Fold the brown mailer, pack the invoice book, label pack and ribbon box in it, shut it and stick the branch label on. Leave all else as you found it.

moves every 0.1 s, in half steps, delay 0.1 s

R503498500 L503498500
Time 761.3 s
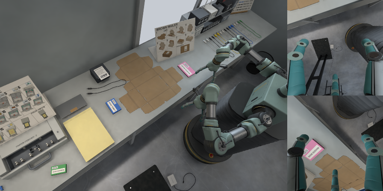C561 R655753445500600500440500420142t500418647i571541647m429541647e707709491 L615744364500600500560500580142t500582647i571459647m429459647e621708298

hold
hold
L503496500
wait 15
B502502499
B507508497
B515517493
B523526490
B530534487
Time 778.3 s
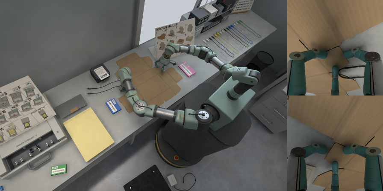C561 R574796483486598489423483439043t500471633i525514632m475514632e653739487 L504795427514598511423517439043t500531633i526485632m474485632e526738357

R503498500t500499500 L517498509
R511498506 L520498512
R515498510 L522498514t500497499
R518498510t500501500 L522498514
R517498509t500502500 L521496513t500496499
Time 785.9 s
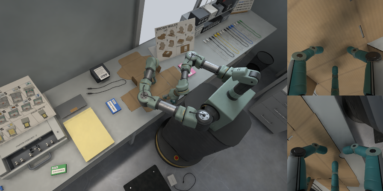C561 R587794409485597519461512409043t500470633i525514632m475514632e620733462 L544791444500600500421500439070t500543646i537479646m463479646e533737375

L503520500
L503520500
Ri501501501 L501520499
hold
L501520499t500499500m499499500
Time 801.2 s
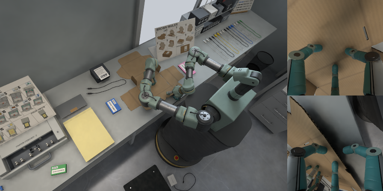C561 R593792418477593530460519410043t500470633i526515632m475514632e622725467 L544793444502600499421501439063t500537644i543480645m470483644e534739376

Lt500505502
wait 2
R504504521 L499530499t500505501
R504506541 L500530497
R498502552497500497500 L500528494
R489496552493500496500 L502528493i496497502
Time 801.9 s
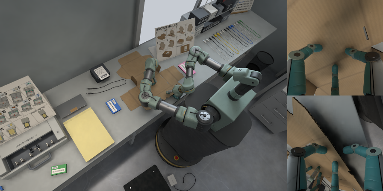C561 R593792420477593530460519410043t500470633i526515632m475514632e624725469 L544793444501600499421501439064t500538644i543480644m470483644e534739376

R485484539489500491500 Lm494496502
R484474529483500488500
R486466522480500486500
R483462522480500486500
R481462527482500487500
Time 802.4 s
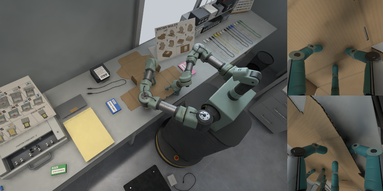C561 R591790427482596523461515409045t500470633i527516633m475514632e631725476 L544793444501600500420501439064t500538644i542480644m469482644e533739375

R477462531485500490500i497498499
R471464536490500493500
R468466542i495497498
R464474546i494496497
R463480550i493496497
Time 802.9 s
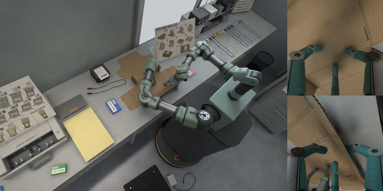C561 R587783433489598514462509408047t500470633i530517634m475514632e636722480 L544793444501600500420501439064t500538644i542480644m468482644e533739375

R464490555i492495497 L501528496
R465500559i492495497
R467510558i492495497
R467520555i493495496
R470528549i493494496
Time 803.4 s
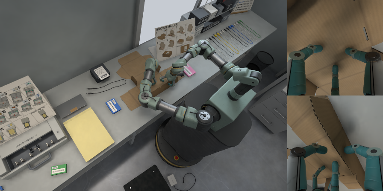C561 R581782442489598514462509408045t500470633i527517633m475514632e638720482 L544793444501600500420501439064t500538644i541479644m468482644e534739375

R471532542
R477534534i494495497
R481534527i496496498
R486530522
R488530520i496497501
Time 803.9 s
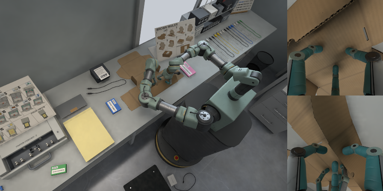C561 R576787448489599513462508408042t500470633i525513628m475514632e639723482 L544793444501600501421501439065t500539644i539479644m466483644e533739375

Ri496498504
R491522514
Ri496499507
Ri497500508
Ri497500508
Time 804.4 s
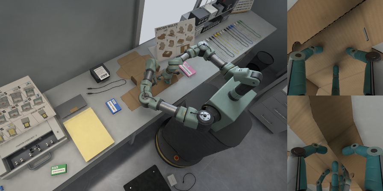C561 R576788449490599513462508408042t500470633i525513627m475514632e639724482 L544793444501600501421501439065t500539644i538479644m465483644e534739375

Ri497501509
Ri498501509
R496518510i498502509
R497512506i499503509
R501504501t500503500i497501506m502499500
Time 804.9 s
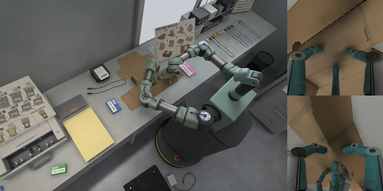C561 R576787449490599512462508408042t500470633i525513630m475514632e639724482 L544793444501600501421501439065t500539644i538479644m465483644e534739375

R509492492t500504499i497500502m504498499
R519484479503502500500t500508497i492497497m509495496
R529476464499502499500t500513494i485492492m516491491
R537472450496502496500t500513494i483491490m516491490
R538476441490500493500t500506497i491495495m508496496
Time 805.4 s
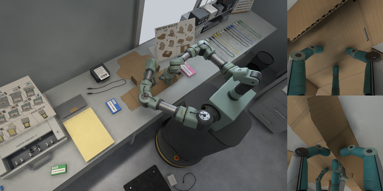C561 R578785446490599513462508408020t500481629i516509628m486508627e639722482 L544793444501600500421501439065t500540644i539479644m465483644e533739375

R536484440487500490500t500502501i497498501m502499502
R532496444486500488500t500501502
R528502454485500487500t500503501i497500502m502500502
R522506465486500488500t500505499i495499500m505498499
R517504478487500490500t500506498i494497498m506497498
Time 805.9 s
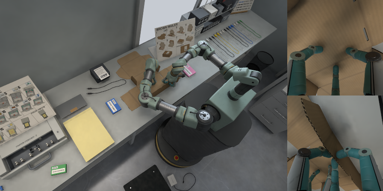C561 R585782436496600505462503408009t500486629i511505627m490505627e638722481 L544793444501600500421501439065t500539644i539479644m465483644e533739375

Rt500506499i493497498m506497498
hold
R503502497t500503500i495498499m503500500
Rt500503499i493496497m504499499
Rt500506496i489494493m507497495
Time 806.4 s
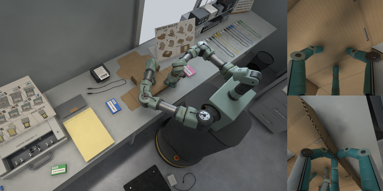C561 R587782434499600500462500408003t500490629i510506629m493503627e638724481 L544793444501600500421501439065t500539644i539479644m465483644e533739375

Rm508497494
R500506500t500509495i487493491m510496493
R500510500i486492491m511495493
R500514500t500510495i485492490m511495492
R500518500t500510494i485491489m512495491
hold
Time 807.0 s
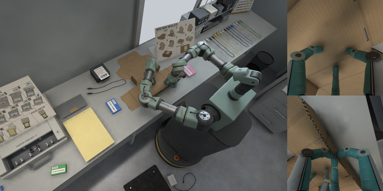C561 R587783433499600500462500408002t500491629i510506629m494502628e638724481 L544793444501600500421501439065t500539644i539479644m465483644e533739375

Rt500510494i484490488m513494490
hold
Rt500511494i482490487m513494489
Rt500511493i482490486m514493488
hold
Rt500512492i481489485m515493486 L500520497t500498498i497500502m504499497
R497516503500500497500 L496482499499498501500t500489495i485507499m515506493
R497516506500498497500 L492438497500496503500t500479491i472515493m526513487
R497516508 L482402473504504507500t500474486i463520485m530517480
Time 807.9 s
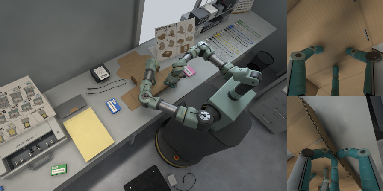C561 R587783433499600500462500407002t500491628i510506629m494502628e638724481 L544793444502600500421501439060t500537642i537480644m469483642e534739375

R500516508500496500500 L480380442507518510500m521512485
R503516506 L480400422507526510500t500512501i508495493m489493499
L487436438t500516502i519489498m480488505
L493470465501512504500
Lt500505499
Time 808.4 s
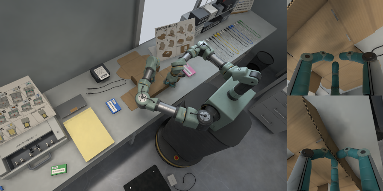C561 R586783434499600500465499406002t500491628i510506629m494502628e638724482 L540776435497600503416499446025t500525635i516491632m484491630e527728366

hold
hold
R503498500500500500500 Lt500500499
hold
hold
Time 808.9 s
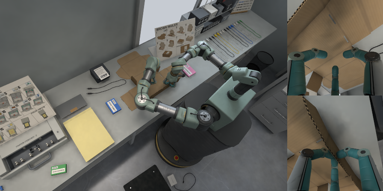C561 R586783435499600499465499406002t500492628i510506629m494502628e638724482 L540775434496600503415498448044t500530633i526485632m474485632e527727364

hold
hold
R504510501 L496482470503510503500
R506518503 L490468440506520506500
R506520503501500499500 L483456402507532510500
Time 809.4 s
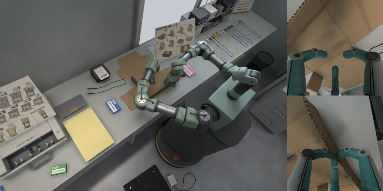C561 R586783435499600499465499406001t500492629i510506629m494502628e638724482 L539775432495600504414498449044t500530633i526485632m474485632e526727364

R506520503 L483454377510540513500
L491466358510544513500
L501486352510546513500
L509520360507542513500
L512552380506536511500
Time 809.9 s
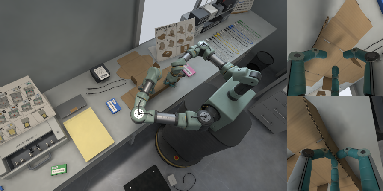C561 R586783435500600500465500406002t500492628i510507629m494502628e638724482 L537768412490599512405494470044t500530633i526485632m474485632e521723340

L510572418504526507500
L506574455
L504554482
hold
L503512500
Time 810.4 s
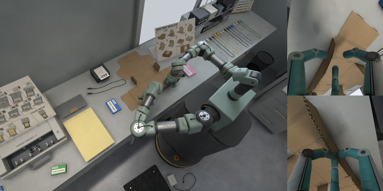C561 R586783435500600500465500406002t500492628i510507629m494502628e639724482 L538779396488598517401490486044t500530633i526485632m474485632e522729321

hold
hold
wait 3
L500498503
hold
hold
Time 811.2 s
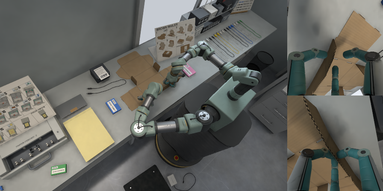C561 R586783435500600500465500406002t500492628i510507629m494502628e639724482 L538781396488598517401490486044t500530633i526485632m474485632e522730321

hold
L501498501
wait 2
L496500507500512500500
L490502515501526501500
L486502522501538501500
L486500525501542501500
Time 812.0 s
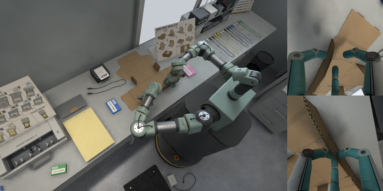C561 R586783435500600500465500406002t500492628i510507629m494502628e639724482 L537781396488598517401490488044t500530633i526485632m474485632e522730321

L487498530503546503500
L490496532503548503500
L492496535506550503500
L497496537506550503500i499500500
L501496541507552502500
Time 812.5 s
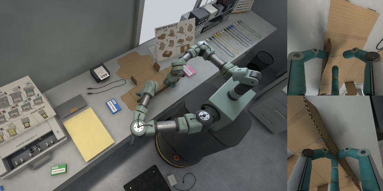C561 R586783435500600500465500406002t500492628i510507629m494502628e639724482 L535782402493597521403489519044t500530633i527485632m474485632e522730322

L505496543507554502500
L509494544506558500500
L515492544508560500500
L521490544513562499500i498501500
L528488543518562496500
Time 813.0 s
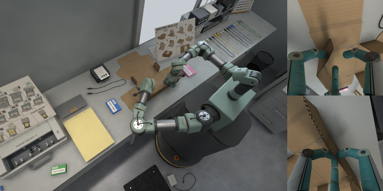C561 R586783435500600500465500406002t500492628i510507629m494502628e639724482 L535781410501596527416487552045t500530633i527484633m474485632e522730326

L533488540523564495500
L539486534523564492500
L543486530524564490500
L548486526521564488500i497502499
L552488519520564486500
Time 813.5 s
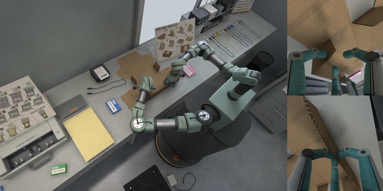C561 R586783435500600500465500406002t500492628i510507629m494502628e639724482 L541779417515593534440481578044t500530633i527484633m474485632e522731328

L554488515519564485500
L555492505516564487500
L554494501510562490500
L552496494506560494500
L550496491501554496500i498500499
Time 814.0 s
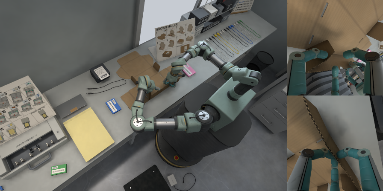C561 R586783435500600500465500406002t500492628i510507629m494502628e639724482 L552777419540586533478474594043t500530632i525486633m474485632e522733331

L543498489501540499500
L540498489500526500500
L531498489i499499500
L524498490i500499500
L516498493
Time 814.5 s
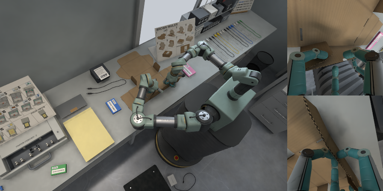C561 R586783435500600500465500406002t500492628i510507629m494502628e639724482 L560777417548585523502473596043t500530632i525486632m474485632e522733335

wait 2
Li500499500
hold
L500498503
L487498507500496500500
L472498514500490500500i501499500
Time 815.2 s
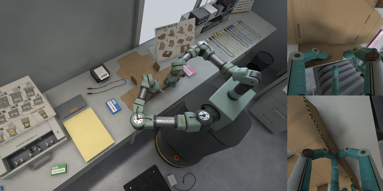C561 R586783435500600500465500406002t500492628i510507629m494502628e639724482 L562777416548585522503473596043t500530632i525485632m474485632e522733334

L450496518500468500500i501499501
L439494518499444501500
L432494510494426506500
L433494503490420513500
L439494495484422515500
